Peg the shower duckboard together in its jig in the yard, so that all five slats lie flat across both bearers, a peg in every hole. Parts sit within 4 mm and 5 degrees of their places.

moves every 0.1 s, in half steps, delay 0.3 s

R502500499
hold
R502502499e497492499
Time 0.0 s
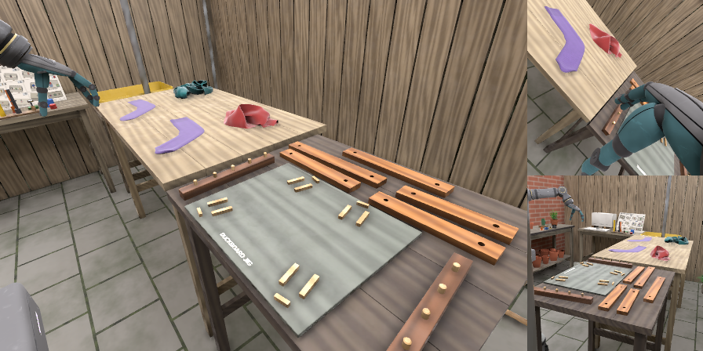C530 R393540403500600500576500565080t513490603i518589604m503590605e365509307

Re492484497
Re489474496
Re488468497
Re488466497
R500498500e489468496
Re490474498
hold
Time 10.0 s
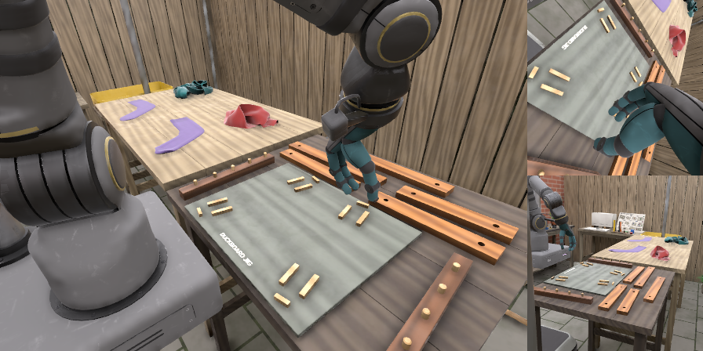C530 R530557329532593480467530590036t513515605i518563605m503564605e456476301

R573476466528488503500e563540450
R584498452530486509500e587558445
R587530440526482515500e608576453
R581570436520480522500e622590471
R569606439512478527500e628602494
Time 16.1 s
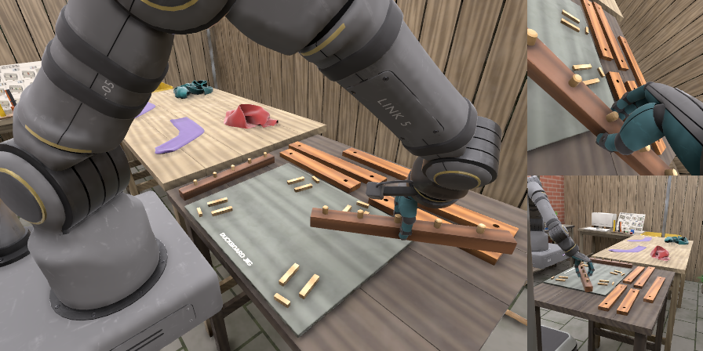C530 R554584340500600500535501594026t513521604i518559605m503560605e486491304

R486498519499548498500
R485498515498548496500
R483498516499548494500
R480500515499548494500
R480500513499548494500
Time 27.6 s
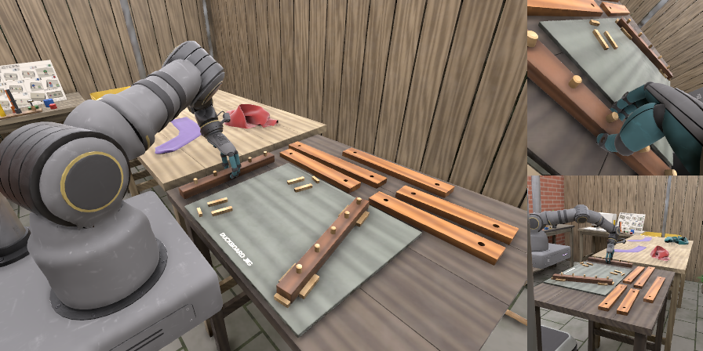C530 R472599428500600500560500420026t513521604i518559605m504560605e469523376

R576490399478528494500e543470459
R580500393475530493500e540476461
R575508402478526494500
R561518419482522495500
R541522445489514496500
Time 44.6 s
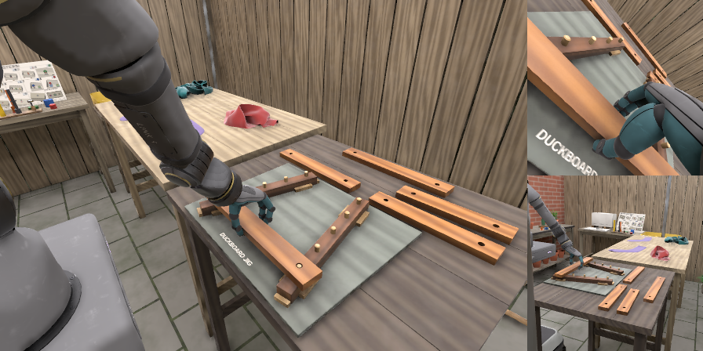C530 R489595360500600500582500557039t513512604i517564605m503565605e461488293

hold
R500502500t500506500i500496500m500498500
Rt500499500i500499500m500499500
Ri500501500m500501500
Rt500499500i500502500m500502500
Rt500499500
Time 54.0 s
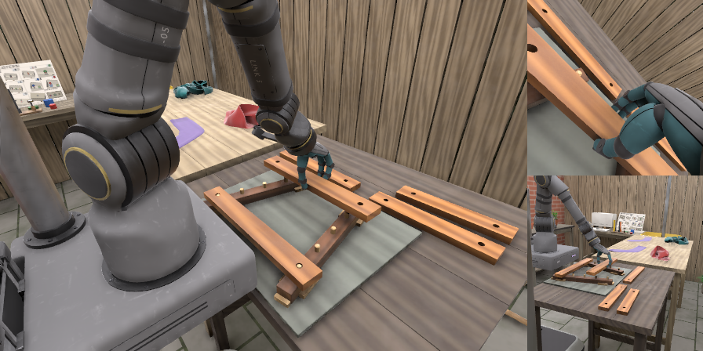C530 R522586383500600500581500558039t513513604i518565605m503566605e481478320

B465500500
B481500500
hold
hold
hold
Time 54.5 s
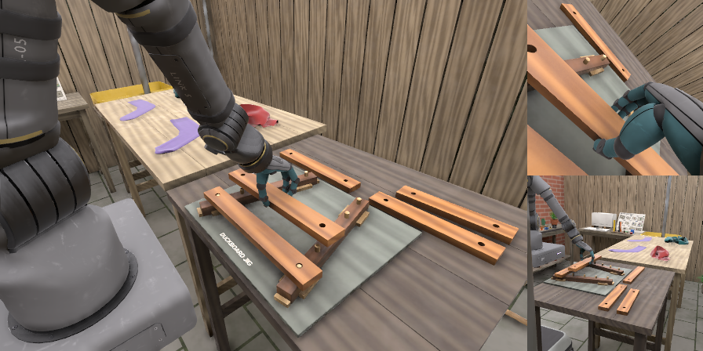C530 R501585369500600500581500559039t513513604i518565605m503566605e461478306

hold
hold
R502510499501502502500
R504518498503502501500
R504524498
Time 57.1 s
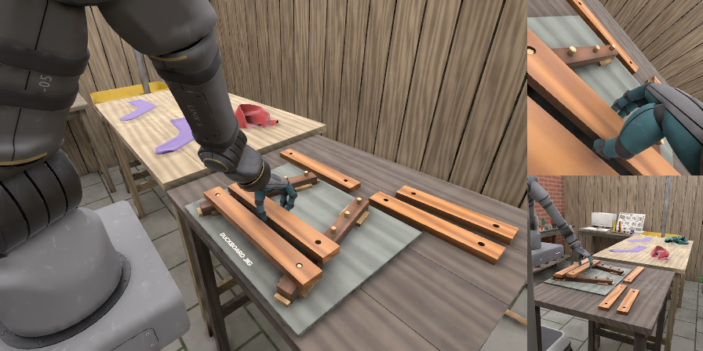C530 R501594368499600501582500558039t513513604i518565605m503566605e471486302

R500502500t501509499i499495499m501497500
Rt500503500i500498500m500499500
Rt500499500i500501500m500501500
Rt500499500i500501500
Rt500499500i500501500m500502500
Rt500499500i500501500m500501500
R502498499
R502490499
R503478501
R506450508t500499500e442458517
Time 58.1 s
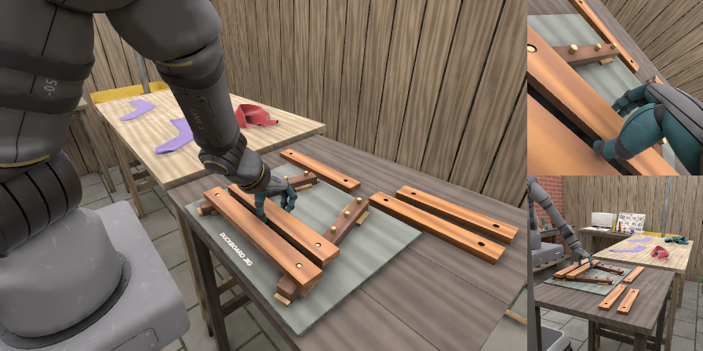C530 R501595368499600501582500558043t512512604i518567605m503568605e472487302

R513428520e417444534
R530434554e450466546
R546458589t500501500e509504551
R559486616500502500500e566542552
R563502625
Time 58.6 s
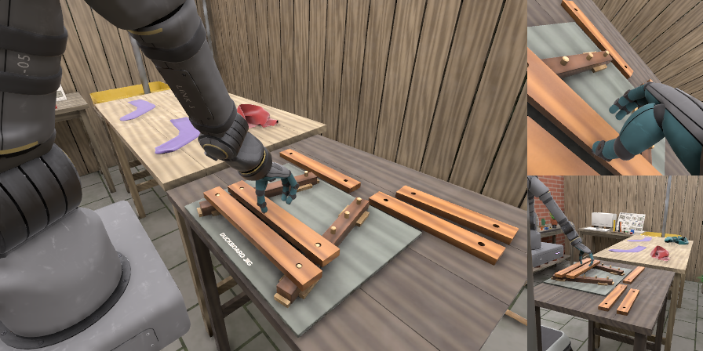C530 R502587369499600501582500558044t512510604i518567605m503568605e465481304

R564510627499502498500
R566512626
R566512626
R567512628499502498500
R567512628
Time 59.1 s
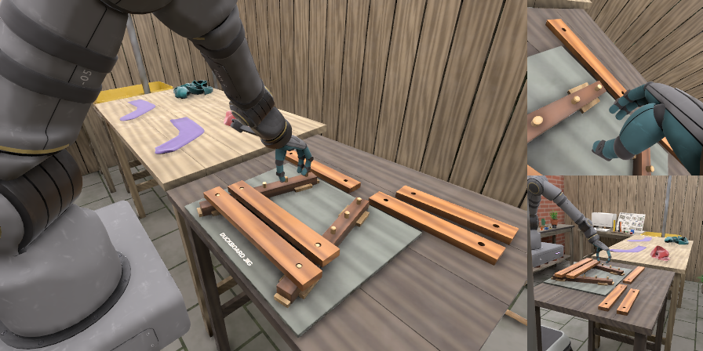C530 R514584393499600501582500557043t512511604i518567605m503568605e473487315

R569514627
R568514625
R565512618
R546510585
R526508543501502497500
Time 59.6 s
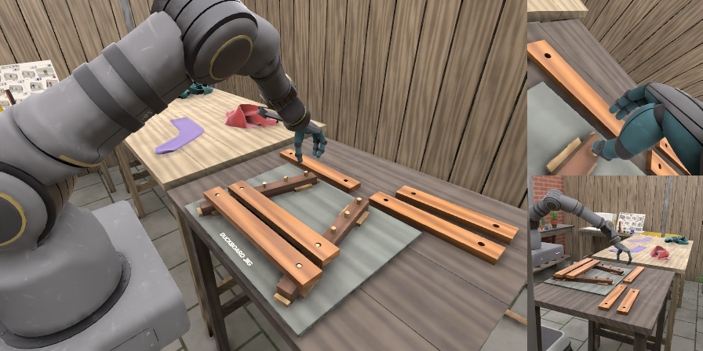C530 R528586419499600500582501557043t513511604i518567605m503568605e484505331

hold
R505502502
hold
R502500499500500500500
hold
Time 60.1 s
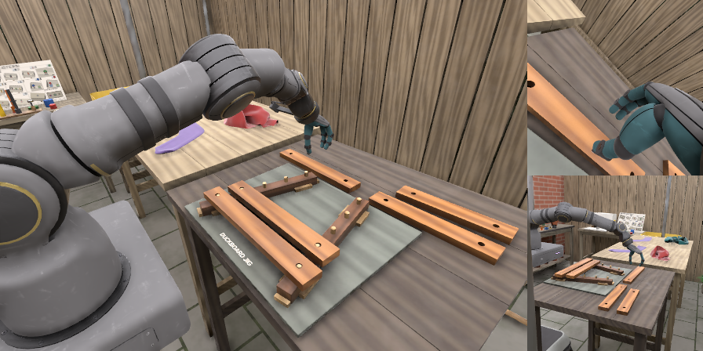C530 R535587432500600500583500556043t513511604i518567605m503568605e484520345

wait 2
R500532500t500497500i500503500m500503500
R499560498
R499572498
R500562500
R500550500
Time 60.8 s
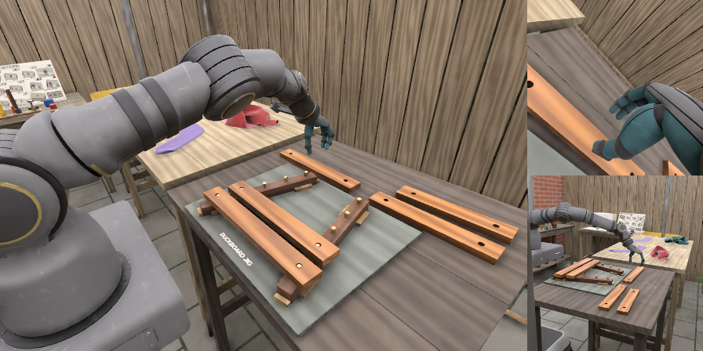C530 R535588432500600500583500556044t512511604i518568605m503568605e484521345

R500542500
R499528498
R500514500
hold
hold
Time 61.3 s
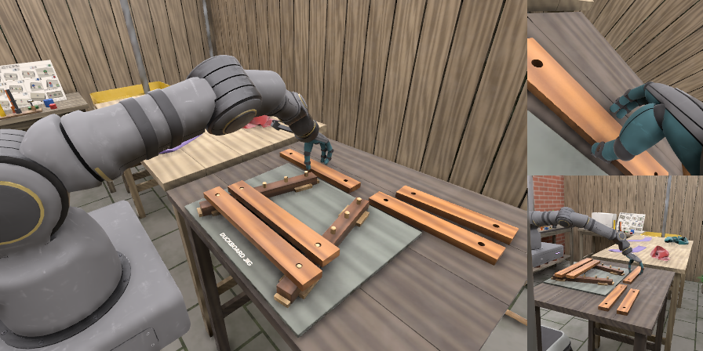C530 R535601432500600500583500556049t512509604i518570605m503570605e485527347

hold
Rt500504500i500497500m500497500
Rt500506500i500495500m500495500
Rm500495500
Rt501500500i500495500m500495500
Rt501500500i500499500m500499500
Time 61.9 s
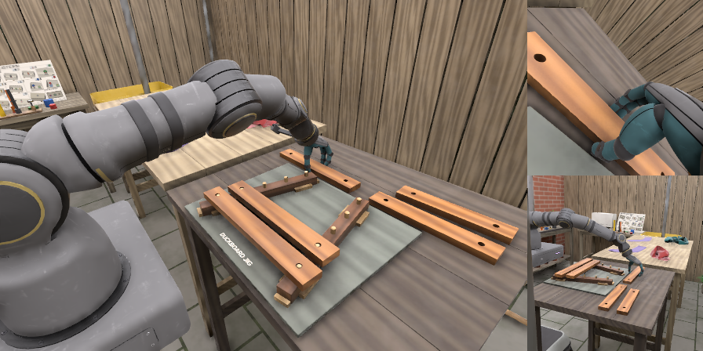C530 R535602432500600500583500556046t512510604i518569605m503569605e485528348

Rt500505500i500497500
Rt500511499i499496499m500499499
Rt500513498i499494499m500497499
R500494500
R500464500i500492499m500495499
R498428496
R495404483t501511499
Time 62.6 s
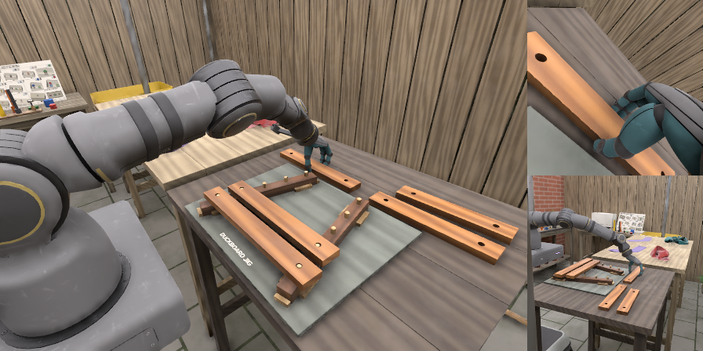C530 R535602432500600500583500556040t512513604i517566605m503566605e485528348

R487402466
R476424436
R464450409
R457476388e496406406
R453492377498498501500e487412405
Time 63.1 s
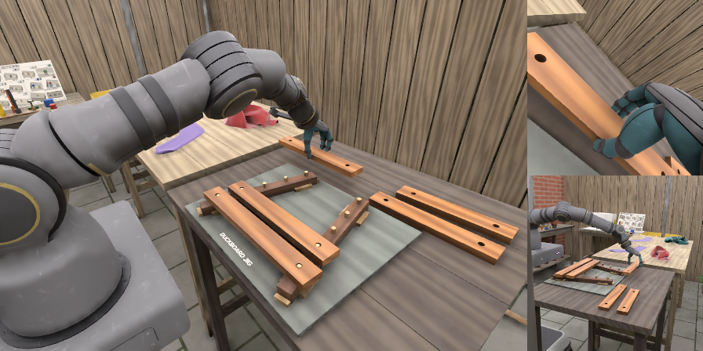C530 R534588429500600500583500556039t512513604i518565605m503566605e485519344

R452500375
R450502376
R450504376
R450504376
R452504375499498503500
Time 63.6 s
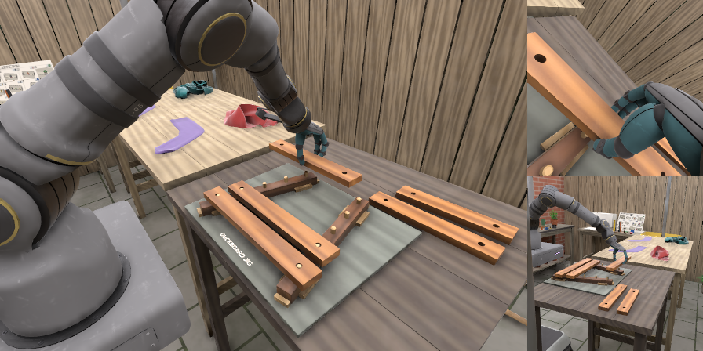C530 R525584407501600501582499557039t512513605i518565605m503565605e483500326

R452506379e441444441
R463514405e458464455
R474520435
R486518467
hold
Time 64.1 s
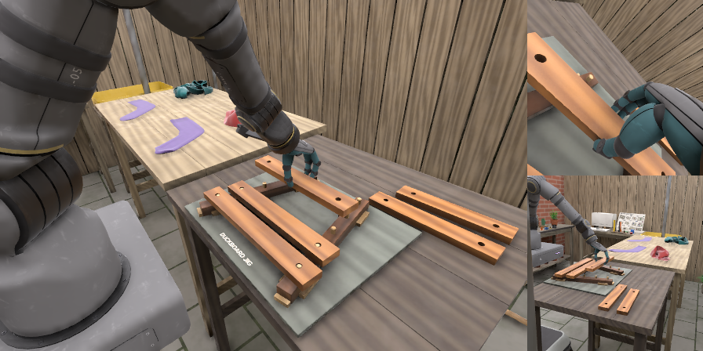C530 R516584382501600501582499558039t512513605i518565605m503565605e473486313

hold
R499502498
hold
hold
hold
R500508500
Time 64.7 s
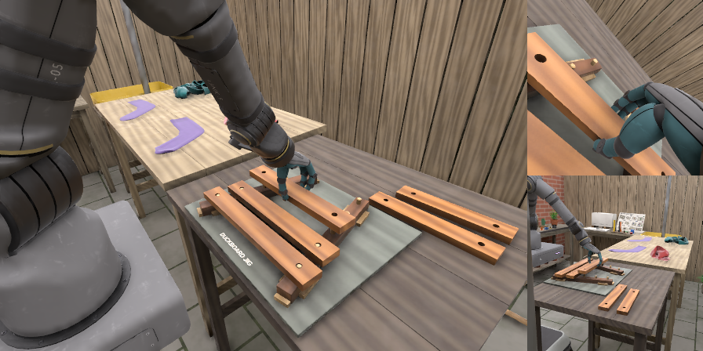C530 R513587376500600500582500558039t513513605i518565605m503565605e470484309

R502518499501500502500
R501522497
R501518497
R500514500
R500512500
R500512500
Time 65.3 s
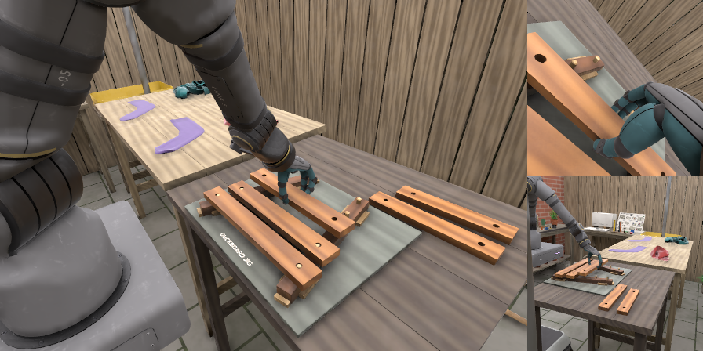C530 R513590376499600500582501558039t513513605i518565605m503565605e472486308

R500510500
hold
hold
hold
R500502500t500512498i500493499
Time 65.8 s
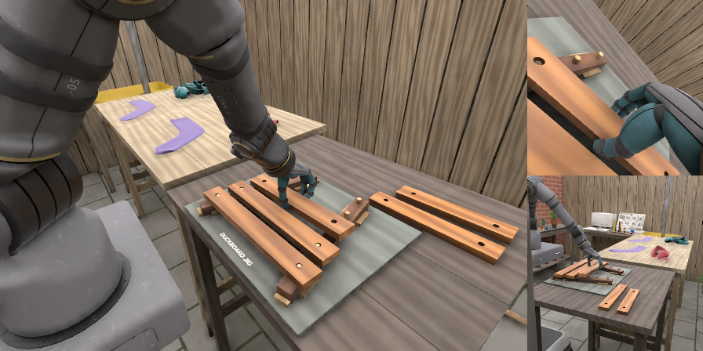C530 R513592376499600500582501558039t513513605i518565605m503565605e475488308

R500504500
R500506500
R500510500
R500512500
R500510500
hold
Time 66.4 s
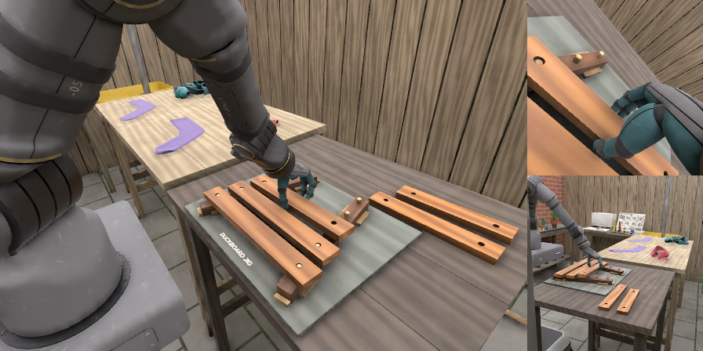C530 R513593376499600500582501558039t512513604i518565605m503565605e476489308

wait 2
R502502499t500509499i500495500m500497500
Rt500503500i500498500m500499500
Rt500499500i500501500m500501500
Rt500499500i500501500m500501500
R500502500t500499500i500502500m500502500
Rt500499500
hold
Re487488521
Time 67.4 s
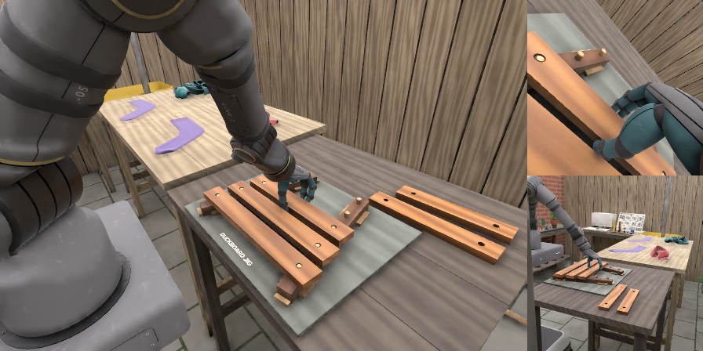C530 R513594376499600500582501558042t512512604i518566605m503567605e477490308

Re471474543
Re458468560
R500500500e457470562
Rt500498500e459476557
Re461482552
R500498500e465486544
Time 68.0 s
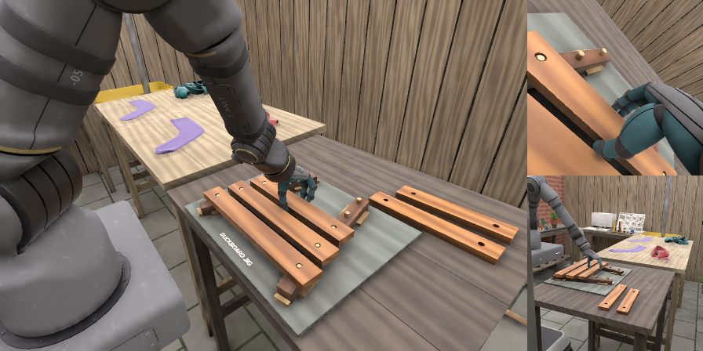C530 R513595376499600500582501558043t512512604i518567605m503568605e474487313

R500490500e466486532
R502476499e463482520
R510450498
R524428496
R560434491t500501500
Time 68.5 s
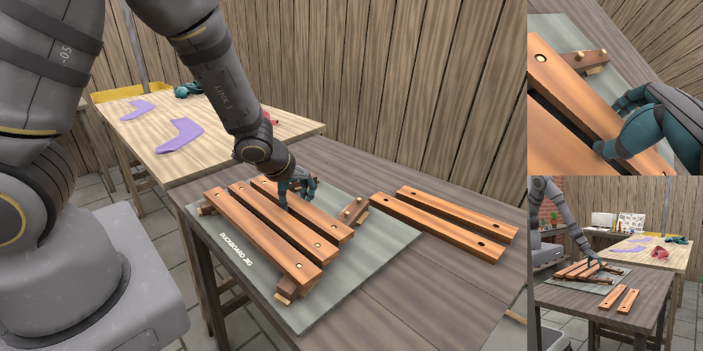C530 R513594376499600500582501558044t512511604i518567605m503568605e466483323

R595458487t501501500
R623486481500498500500
R635502478
R638508477
R639510474
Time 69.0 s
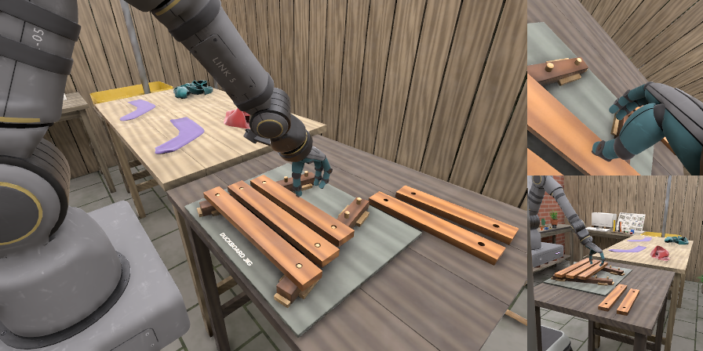C530 R523583375499600501582501558044t512510604i518567605m503568605e458479326

R640510476499498498500
R640510476
R638512477
R638512477501500497500
R640512476
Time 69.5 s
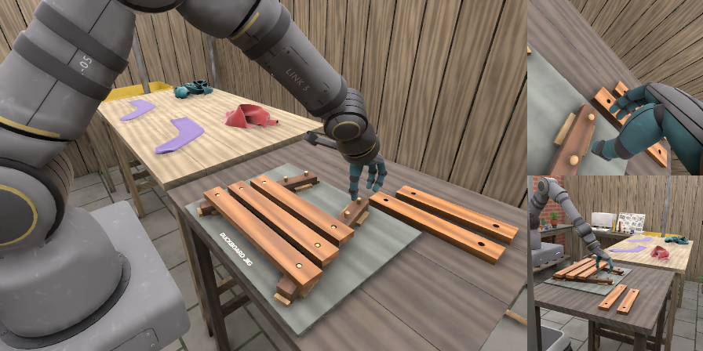C530 R551585370499600500581501559044t513511604i518567605m503568605e472489328

R632510477501500497500
R595508483
hold
R518502496501500497500
R506500499
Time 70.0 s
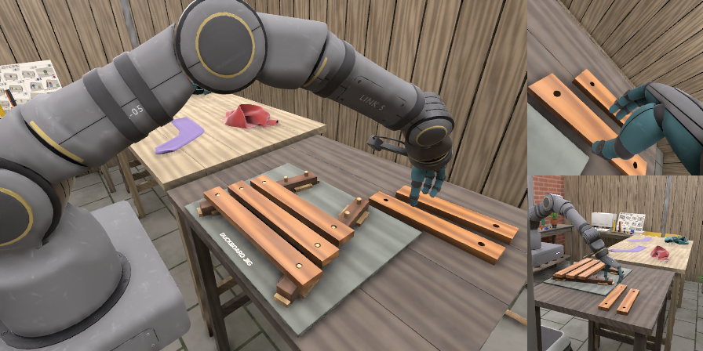C530 R578587365499600500580501559044t513511604i518567605m503568605e487509330

hold
hold
hold
R501532502t500498500i500503500m500502500
R499560503
R499572503m500502500
